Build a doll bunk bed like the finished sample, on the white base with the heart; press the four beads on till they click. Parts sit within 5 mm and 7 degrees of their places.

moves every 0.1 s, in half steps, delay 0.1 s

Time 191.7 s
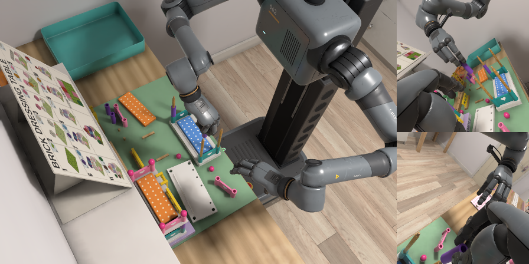C560 R524785420500600500574500433008t517533623i525558624m506558624r486543556e498758519 L561792380474594522574534442096t517513622i529394623m506393625r482393621e668761391

R500504500498500500500
R500510500496500501500
R500512500496500501500
R500512502496500501500
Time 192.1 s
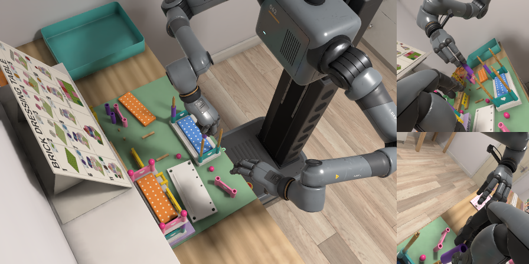C560 R524786419500600499574499432008t517533623i525558624m506558624r486543556e498759520 L561792380474594522574534442096t517513622i529394623m506393625r482393621e668761391

R500512502496500503500
R498512500496500503500
R498510500
R500512500
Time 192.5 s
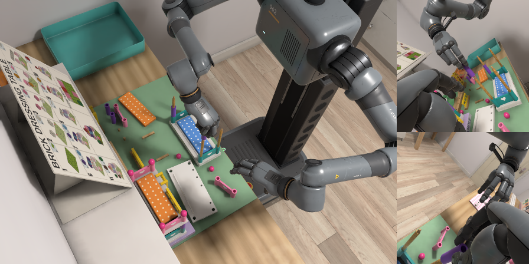C560 R524789420499600496574498433008t517533623i525558624m506558624r486543556e499761522 L561792380474594522574534442096t517513622i529394623m506393625r482393621e668761391

R500512500
R500510500
R500510500
R500512502
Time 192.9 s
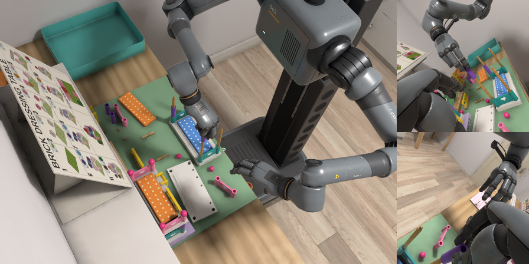C560 R524791419499600496574498432008t517533623i525558624m506558624r486543556e499762522 L561792380474594522574534442096t517513622i529394623m506393625r482393621e668761391

R500512502
hold
R500502500
hold
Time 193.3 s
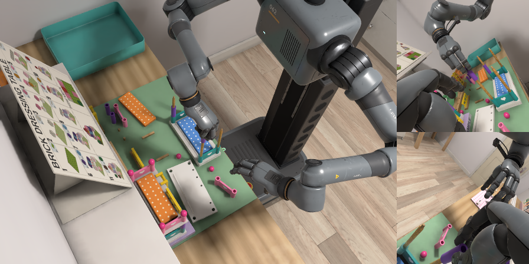C560 R524793420499600496574498432008t517533623i525558624m506558624r486543556e500762522 L561792380474594522574534442096t517513622i529394623m506393625r482393621e668761391

hold
R500518500
R500538502
R500554502
R500560500
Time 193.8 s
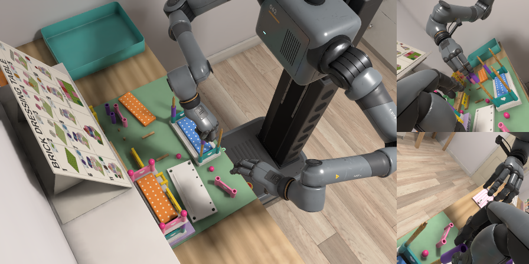C560 R524799420499600496574498433008t517533623i525558624m506558624r486543556e501765523 L561792380474594522574534442096t517513622i529394623m506393625r482393621e668761391

R500564500
R500564500
R500562502
R500556500500500500500
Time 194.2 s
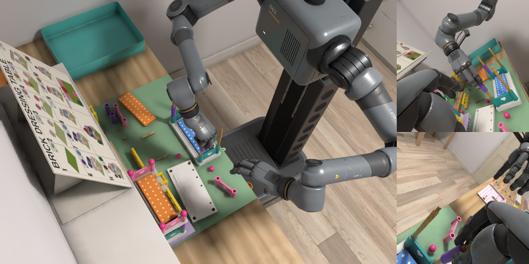C560 R524811420499600496574498433008t517533623i525558624m506558624r486543556e503769524 L561792380474594522574534442096t517513622i529394623m506393625r482393621e668761391

R500542500
R500526500
R502512502
hold
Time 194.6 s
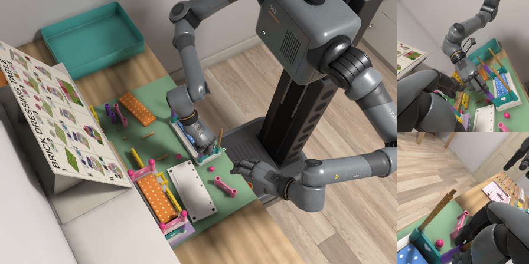C560 R524821420499600496574498433008t517533623i525558624m506558624r486543556e505772524 L561792380474594522574534442096t517513622i529394623m506393625r482393621e668761391

hold
R498502500
Rt501508498i500496499m500496498
Rt500503500i500499500m500499500
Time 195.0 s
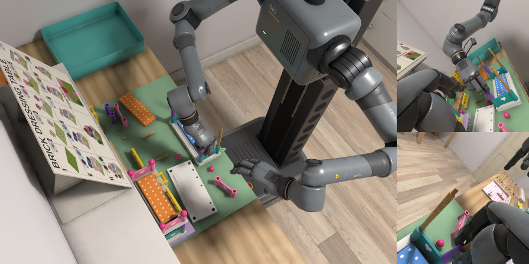C560 R524821420499600496574498433008t517533623i525558624m506558624r486543556e505772524 L561792380474594522574534442096t517513622i529394623m506393625r482393621e668761391

Rt500499500i500501500m500501500
R500502500t500499500i500501500m500501500
Rt500498500i500502500m500502500
Rt500498500i500503500m500503500
Rt500494500i501507500m500508500r500499502
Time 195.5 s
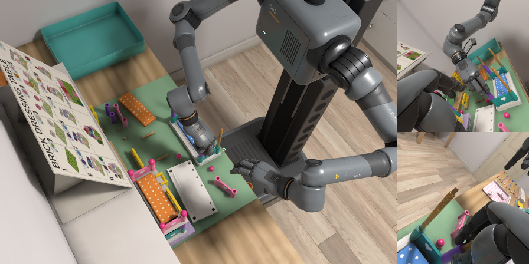C560 R524821420499600496574498433013t517531624i525561625m506560625r486543556e505772524 L561792380474594522574534442096t517513622i529394623m506393625r482393621e668761391

Rt500491500i501510500m500511500r500499505
Ri501509500r500499505
Rr500499506
Rr500499505
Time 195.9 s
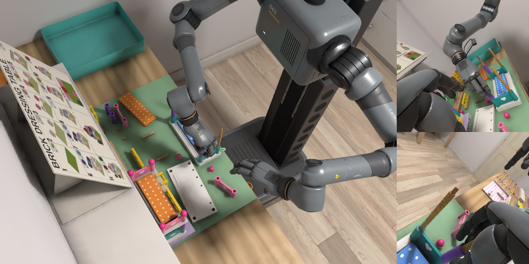C560 R524821420499600496574498433032t517523624i526571624m506571625r487541561e505772524 L561792380474594522574534442096t517513622i529394623m506393625r482393621e668761391

Rr500499504
hold
Rr500500501
Rr500500501
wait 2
R500486500
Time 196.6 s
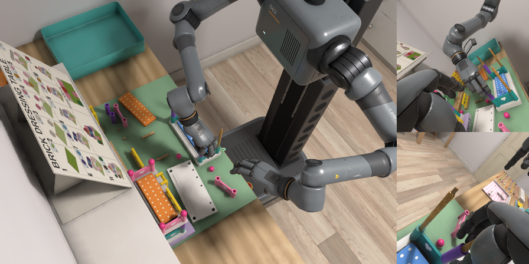C560 R524821420499600496574498433034t517522624i526572624m506572625r487540566e505772524 L561792380474594522574534442096t517513622i529394623m506393625r482393621e668761391

R500472500
R500462500
R500458500
R500454500
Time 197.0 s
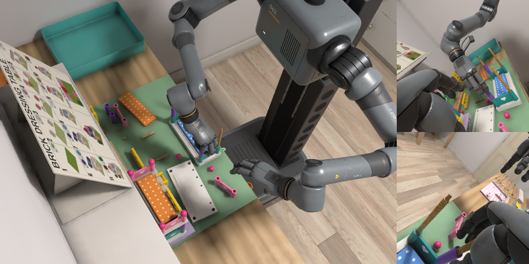C560 R524816420499600496574498433034t517522624i526572624m506572625r487540567e504770524 L561792380474594522574534442096t517513622i529394623m506393625r482393621e668761391

R500454500
R496452503500504500500
R491448506500508500500
R476450513502510500500
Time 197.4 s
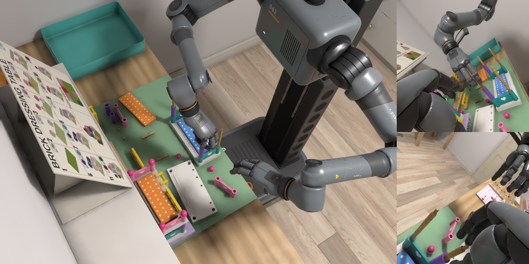C560 R524804420499600496572498431034t517522624i526572624m506572625r487540567e502766525 L561792380474594522574534442096t517513622i529394623m506393625r482393621e668761391

R459456520502514500500
R437470531502518498500
R418482539502520498500
R407494545500520500500
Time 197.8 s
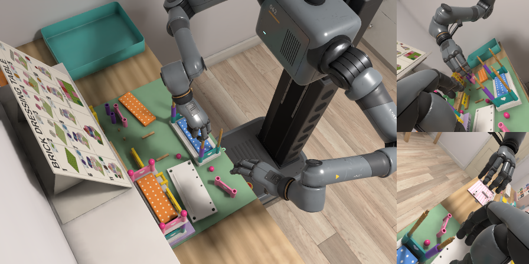C560 R513796425499600497564499423034t517522624i526572624m506572625r487540567e499763532 L561792380473594522574534442096t517513622i529394623m506393625r482393621e668761391

R405502545500522500500
R405510545502524500500
R405516545502524500500
R405522547502522500500
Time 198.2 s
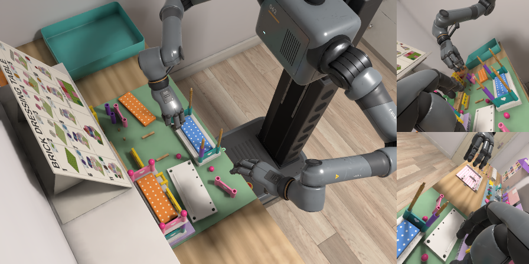C560 R493797435499600498550499413034t517522624i526572624m506572625r487540567e499762541 L561792380473594522574534442096t517513622i529394623m506393625r482393621e668761391

R405524545502522500500e500490531
R407526545500522500500e499490527
R407528545500524500500
R409532545502524500500
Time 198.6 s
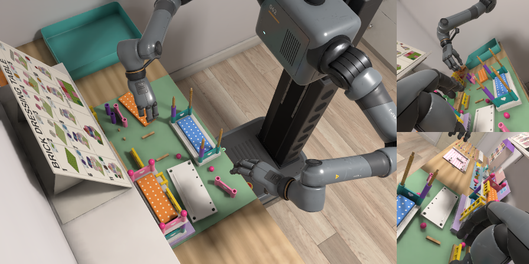C560 R472803445500600499535499406034t517522624i526572624m506572625r487540567e499760547 L561792380474594522574534442096t517513622i529394623m506393625r482393621e668761391

R409534545502522500500
R411536542500522500500
R414538541500522500500
R422538538500520500500
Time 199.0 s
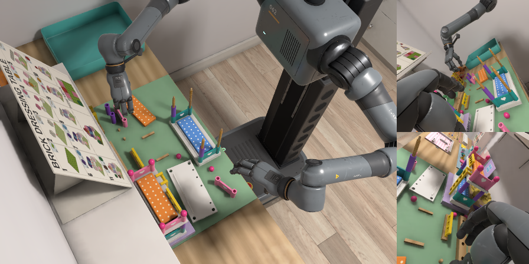C560 R453810454501600500518499402034t517522624i526572624m506572625r487540567e499760547 L561792380474594522574534442096t517513622i529394623m506393625r482393621e668761391

R431536534500518500500
R450532524500516502500
R466526515502512502500
R483516507
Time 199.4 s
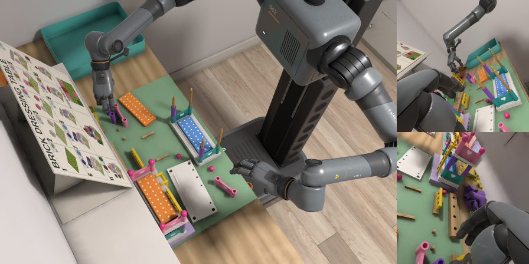C560 R440817461501600500507500400034t517522624i526572624m506572625r487540567e499761545 L561792380474594522574534442096t517513622i529394623m506393625r482393621e668761391

hold
hold
hold
R504518499
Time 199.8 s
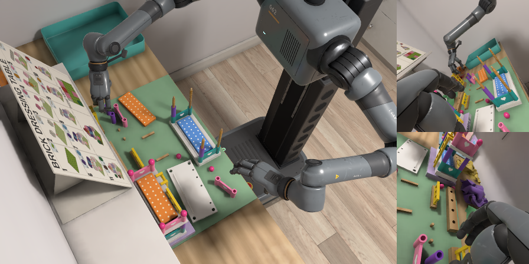C560 R438819461501600501504501400034t517522624i526572624m506572625r487540567e499761544 L561792380474594522574534442096t517513622i529394623m506393625r482393621e668761391

R507538496
R511550496
R511552496
R512550498
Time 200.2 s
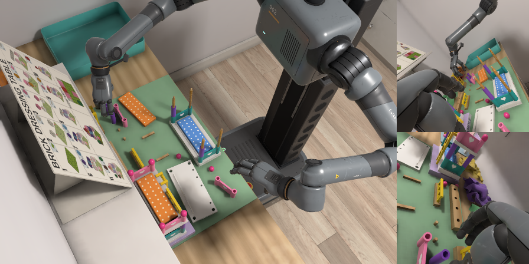C560 R440827461501600501504501400034t517522624i526572624m506572625r487540567e501765542 L561792380474594522574534442096t517513622i529394623m506393625r482393621e668761391

R506540499
R502530500
R500522500
R500512502
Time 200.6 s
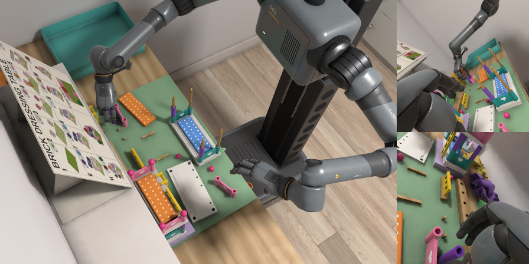C560 R441835460501600501504500400034t517522624i526572624m506572625r487540567e502767540 L561792380474594522574534442096t517513622i529394623m506393625r482393621e668761391

R500504500
hold
hold
Rt500503500i500498500m500497500
Rt500505500i500496500m500495500
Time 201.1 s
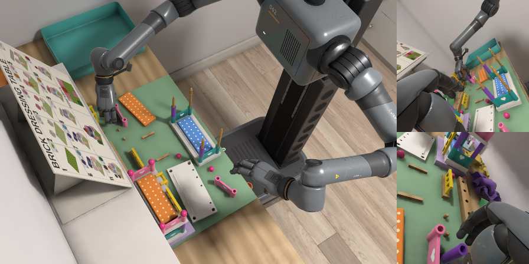C560 R441837461501600501504501400034t517522624i526572624m506572625r487540567e502768540 L561792380474594522574534442096t517513622i529394623m506393625r482393621e668761391

Rt500505500i500496500m500495500
Rt500504500i500496500m500495500
Rt500504500i500496500m500495500
Rt500504500i500496500m500495500
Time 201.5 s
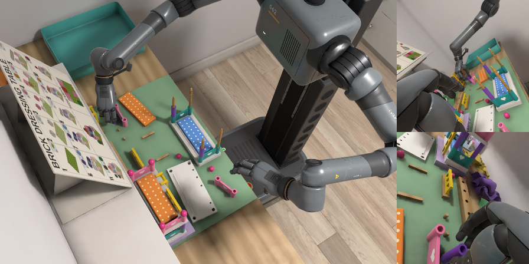C560 R441837461501600501504501400021t517528624i525566624m506565625r487540567e502768540 L561792380474594522574534442096t517513622i529394623m506393625r482393621e668761391

Rt500504500i500496500m500495500
Rt500504500i500496500m500495500
Rt500504500i500496500m500495500
Rt500504500i500495500m500495500
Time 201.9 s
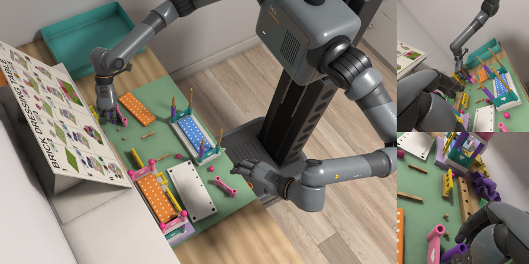C560 R441837461501600501504501400012t517532624i525562625m506559625r487540567e502768540 L561792380474594522574534442096t517513622i529394623m506393625r482393621e668761391

Rt500499500i500495500m500499500
Rt500504499i500499500m500498499
Rt501509497i500499499m500497498r500500498
Rr500500497
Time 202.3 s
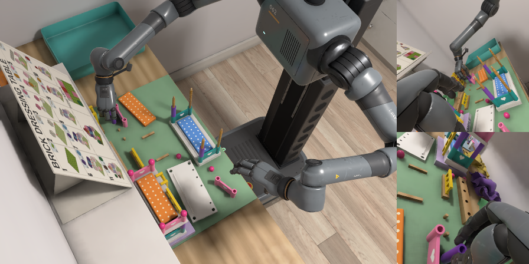C560 R441837460501600501504500400010t517532624i525560625m506558625r487540567e502768540 L561792380474594522574534442096t517513622i529394623m506393625r482393621e668761391

R500498500t501509498i500496499m500496499
R500488500m500495498r500500497
R500478500r500500497
R502468500500498500500i500495498r500500497
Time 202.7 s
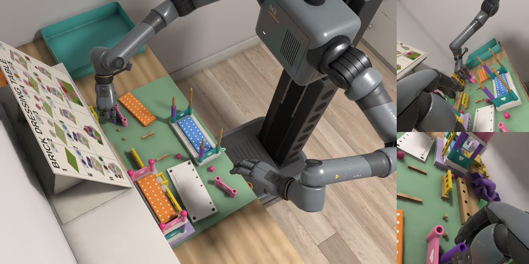C560 R441835461501600501504501400009t517534624i525561625m506558625r487540563e502767540 L561792380474594522574534442096t517513622i529394623m506393625r482393621e668761391

R506462499500496500500r500500497e493482516
R521454494500490500500r500500497
R538448488500484500500
R561444480500478498500r500501498
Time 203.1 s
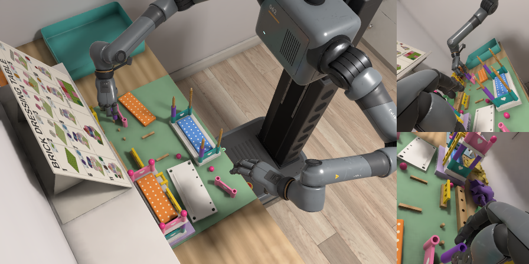C560 R445825459500600501512500401009t517534624i525560624m506557625r487540559e501764545 L561792380474594522574534442096t517513622i529394623m506393625r482393621e668761391

R577442477500474498500t500509497m500495498
R587446475500472500500t500510497r500501499
R592450471500472500500t500511497i500495499m500494498r500501499
R594452471500472498500r500501499
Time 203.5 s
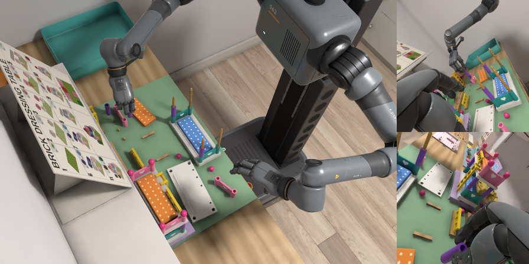C560 R463813454500600500531500405008t517534623i525560625m506558625r487541557e501762549 L561792380474594522574534442096t517513622i529394623m506393625r482393621e668761391

R594454469500470498500t501510497m500494497r500501499
R594456469500470498500
R596456469500472498500
R596458471500472498500
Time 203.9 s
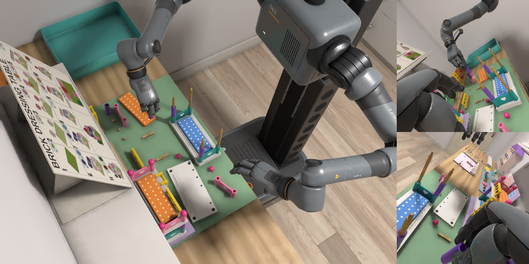C560 R484803447500600500551500414008t517534624i525560625m506557625r486542556e500762548 L561792380474594522574534442096t517513622i529394623m506393625r482393621e668761391

R596460471500472498500e489492476
R596462471502472500500
R598462468502472500500
R598464468500470498500
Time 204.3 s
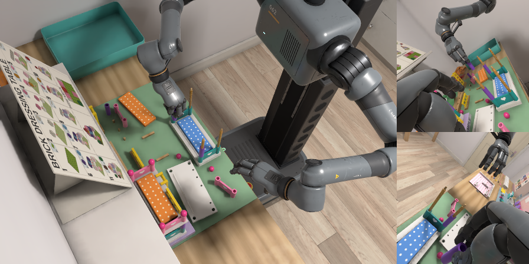C560 R505795440500600501568500427008t517534624i525560625m506557625r486542556e498760542 L561792380474594522574534442096t517513622i529394623m506393625r482393621e668761391

R598464468500472498500
R598466468500472500500
R596470471500472500500
R586476473500476498500
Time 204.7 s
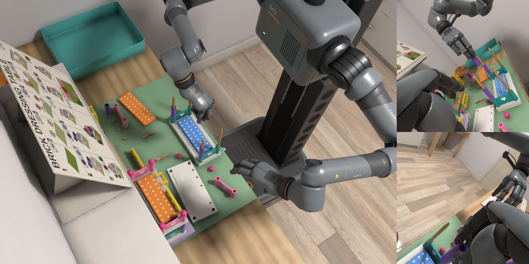C560 R526787434500600500582500443008t517534624i525560625m506557625r486542556e497760530 L561792380474594522574534442096t517513622i529394623m506393625r482393621e668761391

R575482477500480498500
R558492482500484498500
R540500488500488500500
R519502494
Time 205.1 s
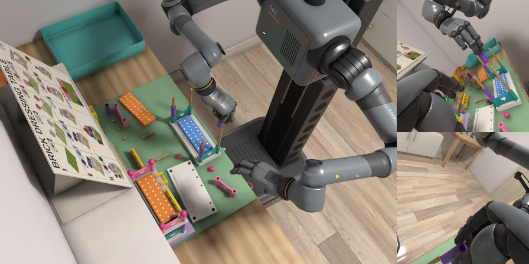C560 R538785430501600501588500453008t517534624i525560625m506557625r486542556e498760523 L561792380474594522574534442096t517513622i529394623m506393625r482393621e668761391

hold
R500500502498500498500
hold
hold
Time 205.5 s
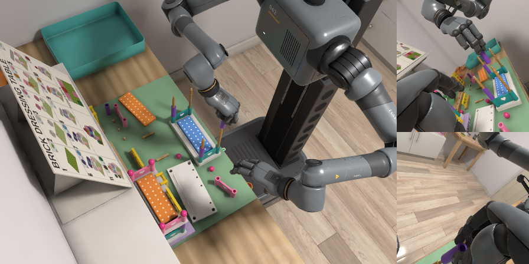C560 R540785429501600500589499454008t517534624i525560625m506557625r486542556e498760521 L561792380474594522574534442096t517513622i529394623m506393625r482393621e668761391

hold
R498506500
R498510500500500498500
R498512500
R498510500501500496500
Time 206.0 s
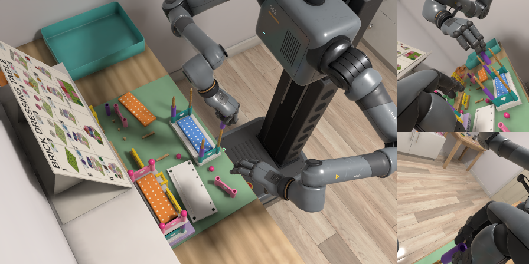C560 R539786429501600499589499454008t517534624i525560625m506557625r486542556e499761522 L561792380474594522574534442096t517513622i529394623m506393625r482393621e668761391

R498512500
R500512498
R500512500
R500510500
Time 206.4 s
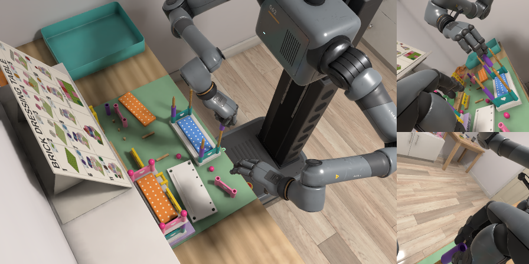C560 R539789429503600500589497454008t517534624i525560625m506557625r486542556e499762522 L561792380474594522574534442096t517513622i529394623m506393625r482393621e668761391

R500510500
R500510500
R500512500
R500512500
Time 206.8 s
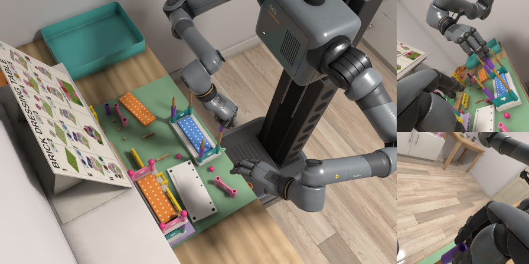C560 R539791429503600500589497454008t517534624i525560625m506557625r486542556e500763523 L561792380474594522574534442096t517513622i529394623m506393625r482393621e668761391

R500508502
R500504502
hold
hold
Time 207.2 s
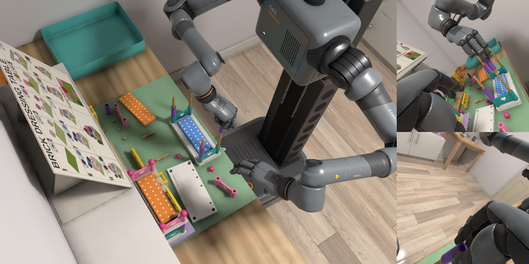C560 R539793429503600500589497454008t517534624i525560625m506557625r486542556e500764523 L561792380474594522574534442096t517513622i529394623m506393625r482393621e668761391

R500502500
R500518500
R500536500
R500552502
R500560500
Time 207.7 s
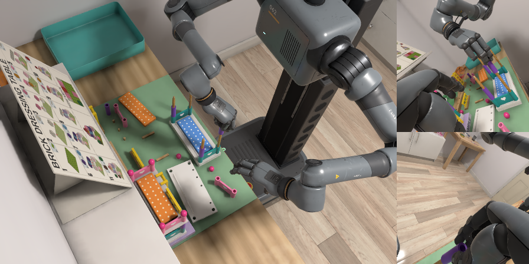C560 R539797429503600500589497454008t517534624i525560625m506557625r486542556e501765524 L561792380474594522574534442096t517513622i529394623m506393625r482393621e668761391

R500564500
R500564500
R500562500
R500556500
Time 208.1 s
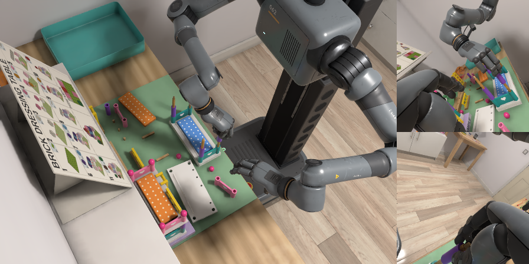C560 R539812429503600500589497454008t517534624i525560625m506557625r486542556e504771525 L561792380474594522574534442096t517513622i529394623m506393625r482393621e668761391

R500542502t500510497i500494498m500495498
R500526502
R500512500
R500504500
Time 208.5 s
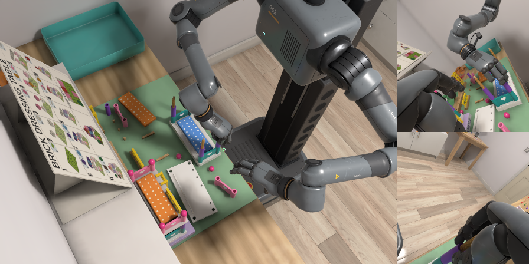C560 R539820430503600500589497454008t517534624i525560625m506557625r486542556e506773526 L561792380474594522574534442096t517513622i529394623m506393625r482393621e668761391

hold
hold
Rt500505499i500497499m500497499
Rt501500500i500499500m500499500
Rt500499500i500501500m500501500
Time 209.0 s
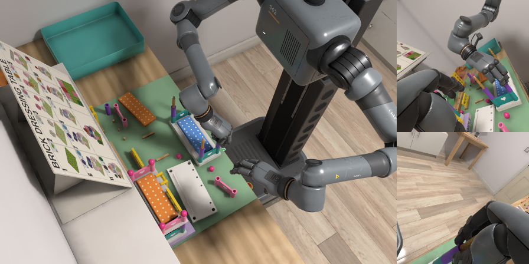C560 R539820429503600500589497454009t517533624i525560625m506558625r486542556e506773526 L561792380474594522574534442096t517513622i529394623m506393625r482393621e668761391

Rt500499500i500502500m500502500
Rt500498500i500503500m500503500
Rt500498500i500503500m500503500
Rt500492500i501508500m500510500r500499504
Rt500491500i501509500m500512500r500498506
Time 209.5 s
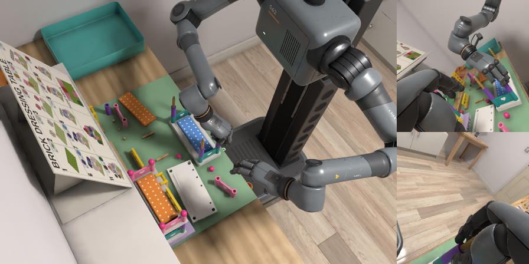C560 R539821430503600500589497454016t517530624i525564625m506561625r486542556e506773526 L561792380474594522574534442096t517513622i529394623m506393625r482393621e668761391

Rr500498508
hold
Rr500500504
hold
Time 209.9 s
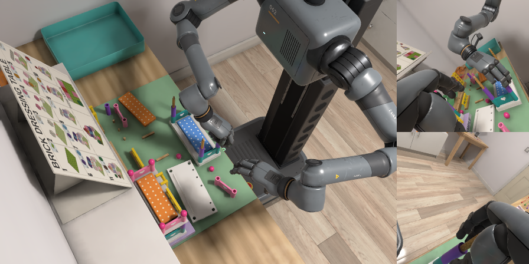C560 R539821430503600500589497454033t517522624i526572625m506572625r487540564e506773526 L561792380474594522574534442096t517513622i529394623m506393625r482393621e668761391

hold
Rr500500501
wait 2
R500486500
R500472500
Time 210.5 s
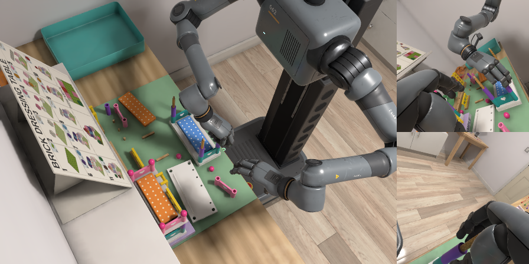C560 R539819429503600500589497454034t517522624i526572625m506572625r487540567e505773526 L561792380474594522574534442096t517513622i529394623m506393625r482393621e668761391

R500462500
R500458500
R500456500
R498456500
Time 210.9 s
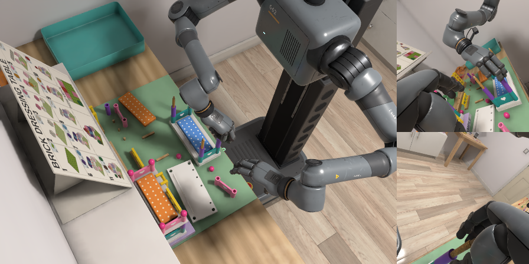C560 R539812429503600500589497454034t517522624i526572625m506572625r487540567e504771525 L561792380474594522574534442096t517513622i529394623m506393625r482393621e668761391

R496452501500504500500
R491450504500508500500
R476452511500512500500
R457458519500514500500
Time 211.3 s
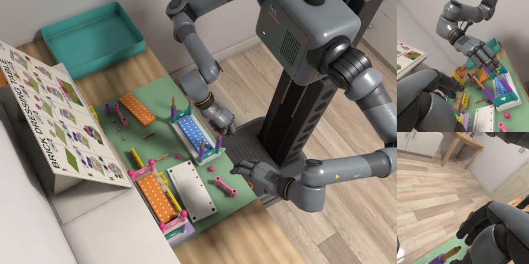C560 R538802430503600500587497451034t517522624i526572625m506572625r487540567e502768526 L561792380474594522574534442096t517513622i529394623m506393625r482393621e668761391

R436468527500518500500
R417478533500522500500
R407490537500524500500
R402498538500524500500e494480554
